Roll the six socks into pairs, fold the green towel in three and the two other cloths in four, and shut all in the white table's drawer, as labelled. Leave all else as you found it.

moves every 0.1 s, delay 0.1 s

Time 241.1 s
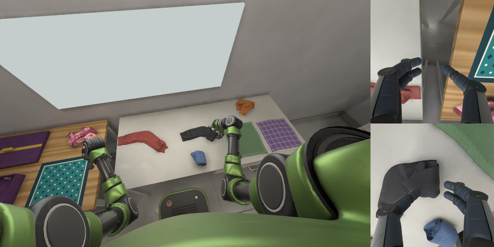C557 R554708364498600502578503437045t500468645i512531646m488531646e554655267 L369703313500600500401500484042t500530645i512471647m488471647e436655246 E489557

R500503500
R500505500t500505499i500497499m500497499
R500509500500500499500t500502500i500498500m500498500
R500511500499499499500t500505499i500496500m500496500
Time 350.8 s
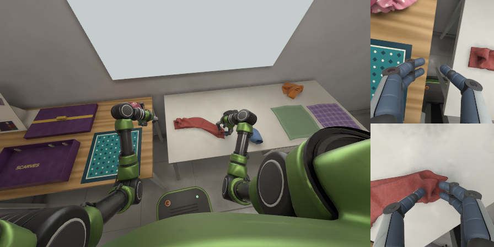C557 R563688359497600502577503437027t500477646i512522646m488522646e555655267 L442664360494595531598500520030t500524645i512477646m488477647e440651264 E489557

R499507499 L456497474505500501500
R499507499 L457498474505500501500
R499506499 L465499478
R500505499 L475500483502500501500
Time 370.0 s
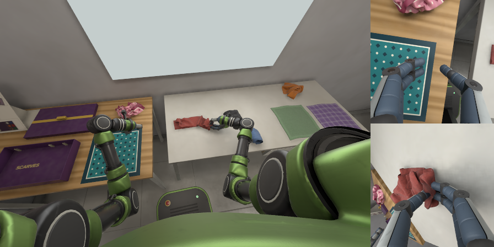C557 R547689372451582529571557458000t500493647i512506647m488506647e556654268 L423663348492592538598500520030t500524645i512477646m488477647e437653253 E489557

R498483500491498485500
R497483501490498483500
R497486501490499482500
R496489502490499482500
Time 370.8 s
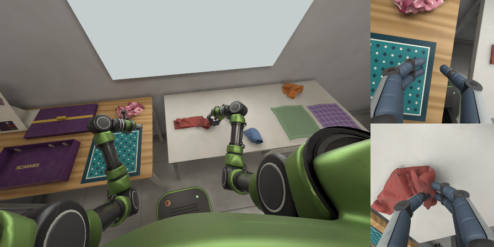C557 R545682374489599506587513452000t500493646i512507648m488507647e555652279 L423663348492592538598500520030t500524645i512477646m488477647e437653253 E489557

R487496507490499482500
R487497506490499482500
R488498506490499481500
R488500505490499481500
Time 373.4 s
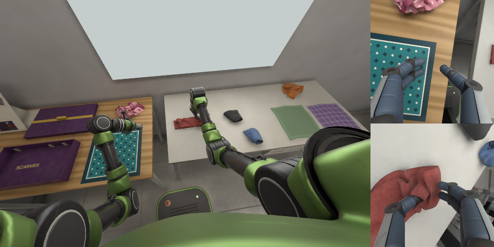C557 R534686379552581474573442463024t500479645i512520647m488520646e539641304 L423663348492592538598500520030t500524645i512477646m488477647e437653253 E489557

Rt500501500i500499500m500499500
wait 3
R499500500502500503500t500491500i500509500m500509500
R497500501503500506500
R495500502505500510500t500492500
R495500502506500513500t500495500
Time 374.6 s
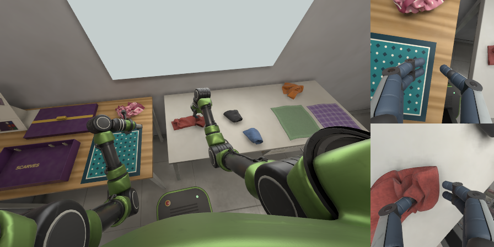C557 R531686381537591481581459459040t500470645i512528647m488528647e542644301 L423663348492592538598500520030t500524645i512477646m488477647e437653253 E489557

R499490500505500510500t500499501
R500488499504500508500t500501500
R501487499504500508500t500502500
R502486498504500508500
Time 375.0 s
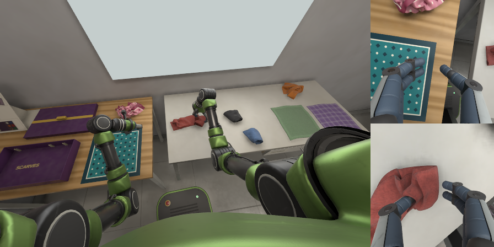C557 R530684381524596488586473457042t500469646i512528647m488528647e545646297 L423663348492592538598500520030t500524645i512477646m488477647e437653253 E489557

R503487498504500508500
R504487497504500508500
R506488496504500509500
R507488496505500509500
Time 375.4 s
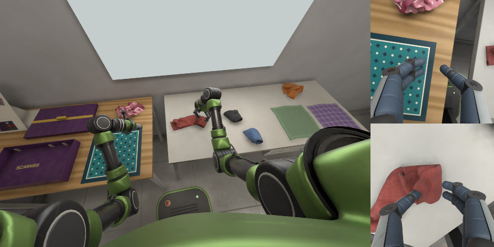C557 R530680381516598492588482456040t500470646i512528647m488528647e547647295 L423663348492592538598500520030t500524645i512477646m488477647e437653253 E489557

R509491495505500510500
R510493494505500510500
R512495493504500510500
R512497493504500509500
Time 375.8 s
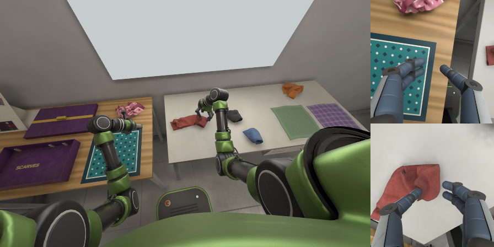C557 R533677380505600498589494455040t500471646i512528647m488528647e550648292 L423663348492592538598500520030t500524645i512477646m488477647e437653253 E489557

R513498493504500508500
R512498493504500507500
R512499493503500506500
R512499493503500505500
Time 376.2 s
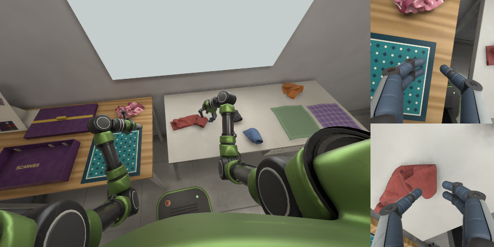C557 R536676378495600502589505455040t500471646i512528647m488528647e553650287 L423663348492592538598500520030t500524645i512477646m488477647e437653253 E489557

R512499493502500504500
R512499493502500504500
R512499493
R512499494502500503500
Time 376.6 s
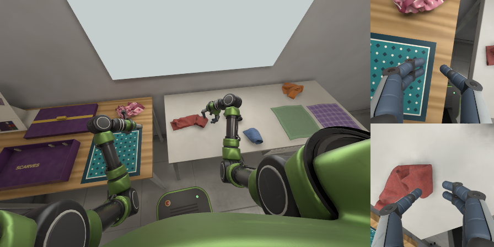C557 R541676376489599505589512456040t500471646i512528647m488528647e555651283 L423663348492592538598500520030t500524645i512477646m488477647e437653253 E489557

R510500494
R507500495
R504500497500500501500
hold
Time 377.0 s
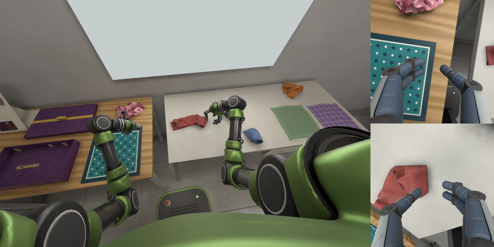C557 R544676374487599507588515456040t500471646i512528647m488528647e555652282 L423663348492592538598500520030t500524645i512477646m488477647e437653253 E489557

hold
hold
R498500500500501499500
R495502502
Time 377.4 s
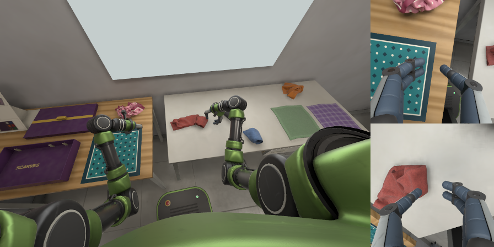C557 R544676374486599507588515456040t500471646i512528647m488528647e555652282 L423663348492592538598500520030t500524645i512477646m488477647e437653253 E489557

R491504504499502498500
R489506505499502497500
R489507506498503496500
R489509505498503496500
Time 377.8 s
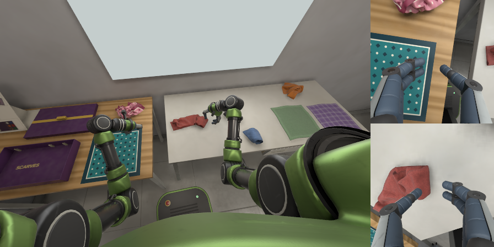C557 R541678376489599506588512454040t500471646i512528647m488528647e555651283 L423663348492592538598500520030t500524645i512477646m488477647e437653253 E489557

R490510505498502496500
R490511504498502496500
R491511505498501496500
R492511504498501496500
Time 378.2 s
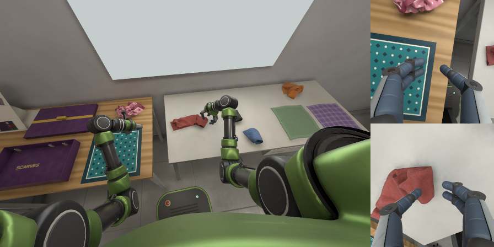C557 R538682378495600503587506451040t500471646i512528647m488528647e553651285 L423663348492592538598500520030t500524645i512477646m488477647e437653253 E489557

R492512504498500496500
R493513503498500496500
R495514502
R497514500499500498500
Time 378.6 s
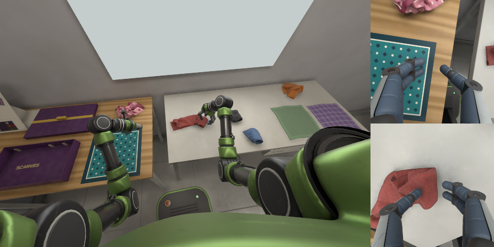C557 R536686379499600500587501451040t500471646i512528647m488528647e552650286 L423663348492592538598500520030t500524645i512477646m488477647e437653253 E489557

R498511500
R499508499
R500504499
hold
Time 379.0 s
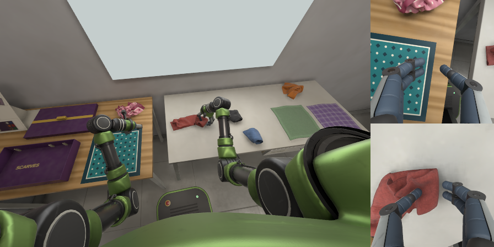C557 R535689380500600500587500451040t500471646i512528647m488528647e551650286 L423663348492592538598500520030t500524645i512477646m488477647e437653253 E489557

hold
Rt500500499
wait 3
Rt500504501i500495500m500495500
hold
Ri500495500m500495500
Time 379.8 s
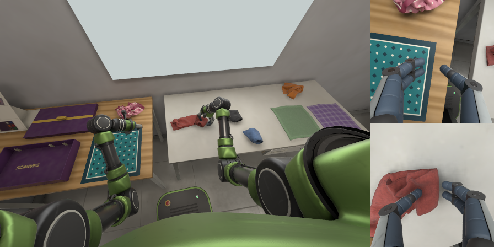C557 R535690379500600500587500451037t500472645i512526647m488526647e552650286 L423663348492592538598500520030t500524645i512477646m488477647e437653253 E489557

Rt500505500i500495500m500495500
Rt500506500i500495500m500495500
Ri500495500m500495500
Rt500505500i500495500m500495500
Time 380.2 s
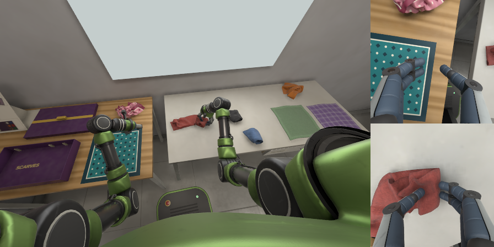C557 R535690379500600500587500451026t500477646i512520647m488520647e552650286 L423663348492592538598500520030t500524645i512477646m488477647e437653253 E489557

Rt500506500i500495500m500495500
Ri500495500m500495500
Rt500506500i500495500m500495500
Rt500506500i500495500m500495500
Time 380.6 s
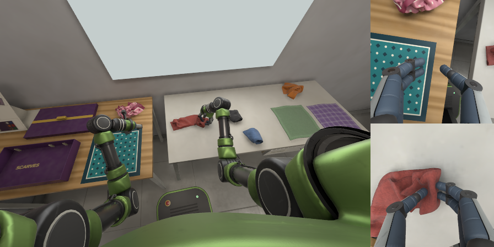C557 R535689379500600500587500451014t500483646i512514647m488514647e552650286 L423663348492592538598500520030t500524645i512477646m488477647e437653253 E489557

Rt500506500i500495500m500495500
Rt500506500i500494500m500494500
Rt500506500i500494500m500494500
Rt500507499i500494499m500494499
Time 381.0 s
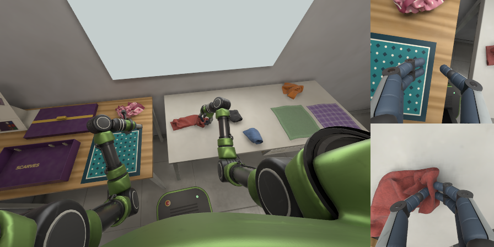C557 R535689379500600500587500451006t500487646i512510647m488510647e552650286 L423663348492592538598500520030t500524645i512477646m488477647e437653253 E489557

Rt500502499i500493499m500493499
Ri500493499m500492499
Ri500492499
Rt500504498i500497498m500496498
R500501500t500514494i500490495m500490495
Rt500524489i500483491m500483491
Rt500529484i500478488m500478488
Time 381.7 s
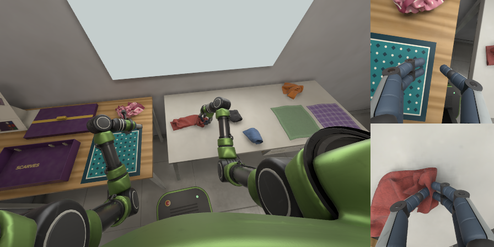C557 R535689380500600500587500451001t500488646i512506647m488506647e551650286 L423663348492592538598500520030t500524645i512477646m488477647e437653253 E489557

hold
Ri500479489
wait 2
R503498499
R506496498
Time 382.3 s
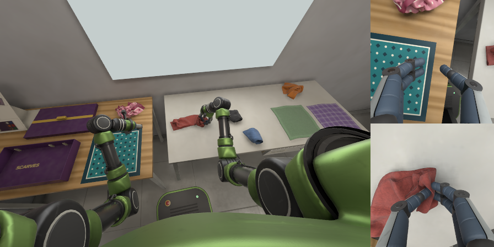C557 R535690380500600500587500451000t500490645i512506647m488506647e551650286 L423663348492592538598500520030t500524645i512477646m488477647e437653253 E489557

R511495498
R514494497
R517494498
R518495498
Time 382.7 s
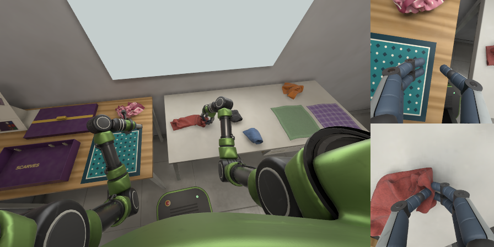C557 R539688379500600500587500451000t500490645i512506647m488505647e552650286 L423663348492592538598500520030t500524645i512477646m488477647e437653253 E489557

R518497498
R518498498
R518498498
R519498499
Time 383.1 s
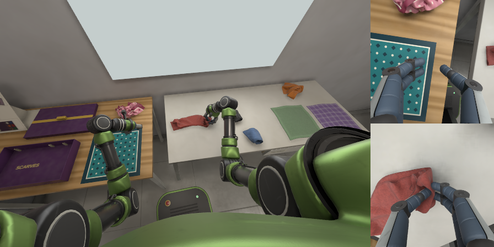C557 R545687379500600500587500451000t500490645i512506647m488505647e554650286 L423663348492592538598500520030t500524645i512477646m488477647e437653253 E489557

R519498499
R518498500
R515499499
R511499500
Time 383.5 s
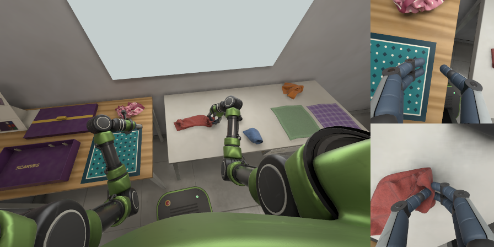C557 R551687379500600500587500451000t500490645i512506647m488505647e555650286 L423663348492592538598500520030t500524645i512477646m488477647e437653253 E489557

hold
hold
R501499499
hold
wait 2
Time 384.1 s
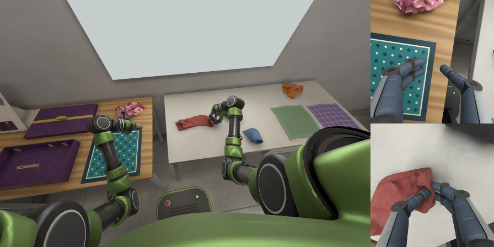C557 R553687379500600500587500451000t500490645i512506647m488505647e556650287 L423663348492592538598500520030t500524645i512477646m488477647e437653253 E489557

hold
hold
hold
hold
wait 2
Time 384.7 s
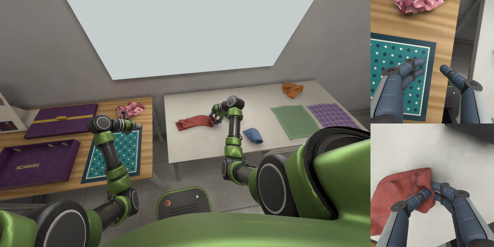C557 R553687379500600500587500451000t500490645i512506647m488505647e556650287 L423663348492592538598500520030t500524645i512477646m488477647e437653253 E489557

hold
hold
hold
hold
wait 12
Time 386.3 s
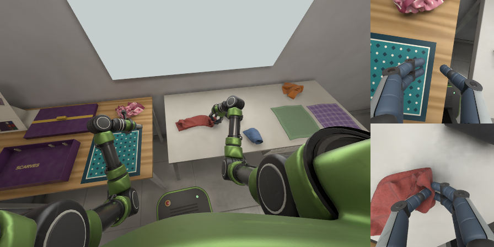C557 R553687379500600500587500451000t500490645i512506647m488505647e556650287 L423663348492592538598500520030t500524645i512477646m488477647e437653253 E489557

hold
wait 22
R499496500
R498493501500499500500
R496489502500498499500
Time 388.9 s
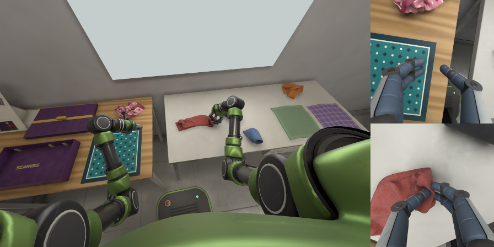C557 R553686379500600500587500451000t500490645i512506647m488505647e556650287 L423663348492592538598500520030t500524645i512477646m488477647e437653253 E489557

R494487502499497498500
R492486503499496497500
R490486503499496497500
R489486504498495496500
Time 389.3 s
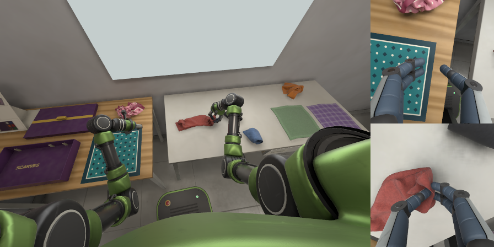C557 R551683380502600499588498453000t500490645i512506647m488505647e556649289 L423663348492592538598500520030t500524645i512477646m488477647e437653253 E489557

R489486504497495495500
R488487504497494494500
R487490503496494493500
R485492503496493491500
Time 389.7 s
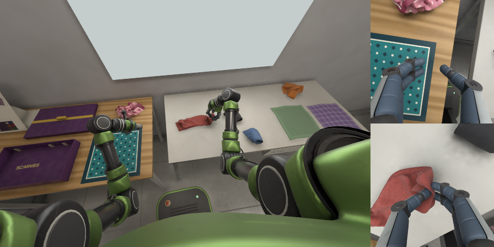C557 R547678381508600496591491459000t500490645i512506647m488505647e554647294 L423663348492592538598500520030t500524645i512477646m488477647e437653253 E489557

R484496503496493489500
R483499504496492487500t500525486
R483503503496492486500
R484506503495492486500
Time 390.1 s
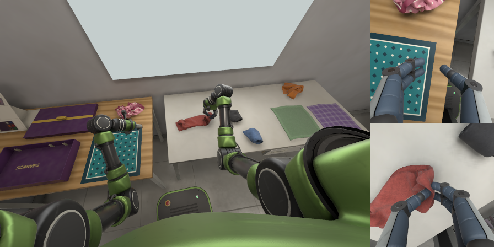C557 R543677382519598493592480467000t500490645i512506647m488505647e551645298 L423663348492592538598500520030t500524645i512477646m488477647e437653253 E489557

R485508502496492486500
R485509502496492486500
R485509501497491486500
R485510500497491487500
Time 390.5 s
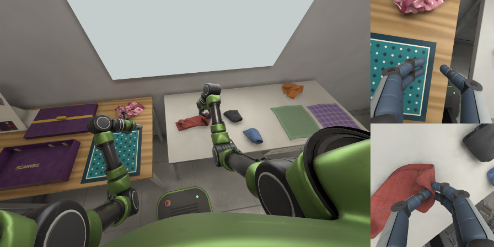C557 R538680384535593491590463476000t500490645i512506647m488505647e546643302 L423663348492592538598500520030t500524645i512477646m488477647e437653253 E489557

R486510500498492488500
R487511500499492488500
R488511500499493489500
R490510499499494491500
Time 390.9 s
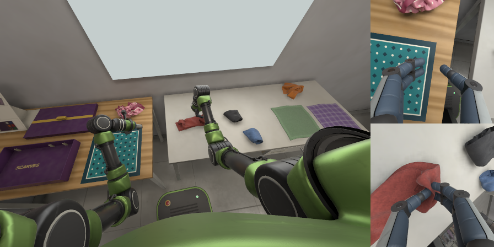C557 R533684384551586492585448487000t500491645i512506647m488506647e540642303 L423663348492592538598500520030t500524645i512477646m488477647e437653253 E489557

R492507499499496494500
R496503499500497496500
R498501499
hold
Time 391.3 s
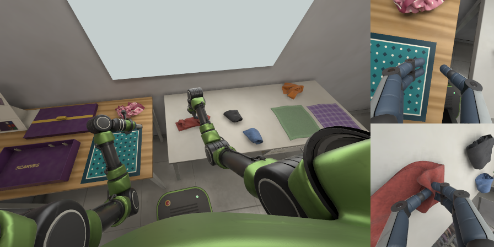C557 R531686384557582494581442492000t500491645i512506647m488506647e538641304 L423663348492592538598500520030t500524645i512477646m488477647e437653253 E489557

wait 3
Rt500519490i500484492m500485492
Rt500505497i500498497m500499497
Rt500492500i500510499m500511499
Rt500489501i500512500m500513500
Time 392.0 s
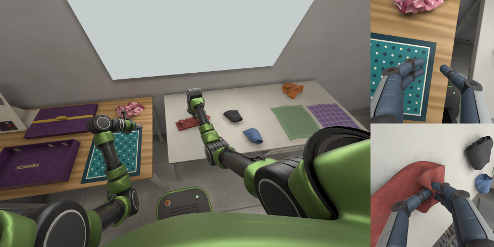C557 R531686384558581495581442492000t500491645i512507647m488507647e538641303 L423663348492592538598500520030t500524645i512477646m488477647e437653253 E489557

Rt500488501i500512500m500513500
Rt500493501i500507500m500507500
Rt500498500i500502500m500502500
Rt500501500
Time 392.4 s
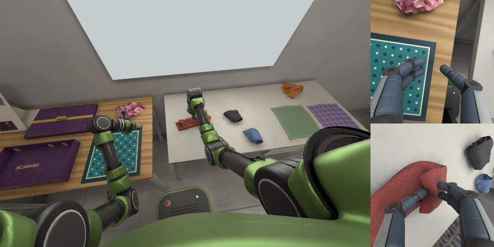C557 R531686384558581495581442492023t500479645i512519647m488520647e538641303 L423663348492592538598500520030t500524645i512477646m488477647e437653253 E489557

Ri500499500m500499500
Rt500506498i500496499m500496499
Rt500508497i500494498m500494498
Rt500506498
Rt500501500i500498500m500498500
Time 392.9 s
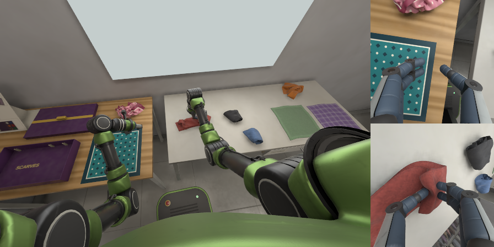C557 R531686384558581495581442492013t500485643i512515645m488516645e538641303 L423663348492592538598500520030t500524645i512477646m488477647e437653253 E489557

hold
Rt500498501i500501501m500501501
Rt500498501
R499499500500500503500t500496501i500503500m500503500
R498500500500500506500t500491502i500509501m500509501
R496500500501500510500t500486501i500514501m500513501
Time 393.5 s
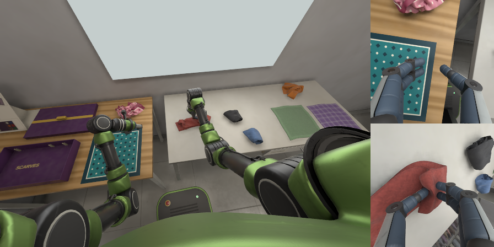C557 R531686384557582495582443492016t500483645i512516646m488516646e538641303 L423663348492592538598500520030t500524645i512477646m488477647e437653253 E489557

R494501499501500514500t500487501i500513501m500513501
R493500499502500516500
R494500500502500517500i500504500
R495497500502500516500
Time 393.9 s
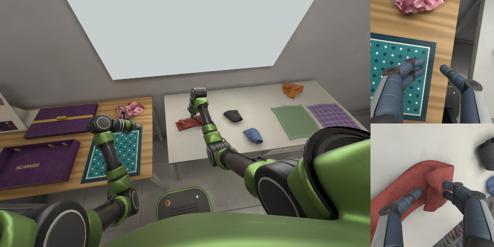C557 R528687384542591496590458491044t500469646i512530647m488530647e541643302 L423663348492592538598500520030t500524645i512477646m488477647e437653253 E489557

R497493500501500515500
R499490499501500512500
R500488499501500510500
R501487499501500509500
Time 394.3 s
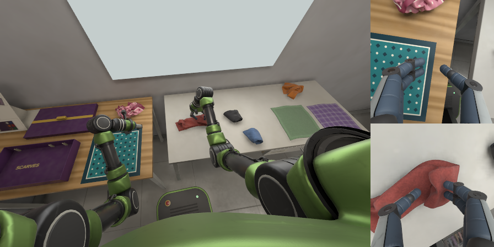C557 R527685385529596497595471491045t500469646i512530647m488531647e543643301 L423663348492592538598500520030t500524645i512477646m488477647e437653253 E489557

R502485499501500509500
R504486499501500509500
R505486498501500510500
R507487498501500510500
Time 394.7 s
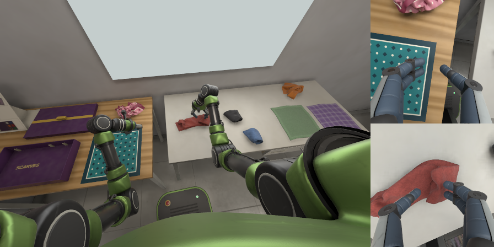C557 R527680385519598499598481491045t500469646i512530647m488531647e545644301 L423663348492592538598500520030t500524645i512477646m488477647e437653253 E489557

R509487498501500511500
R511490498501500511500
R512494498501500511500
R514497498500500510500
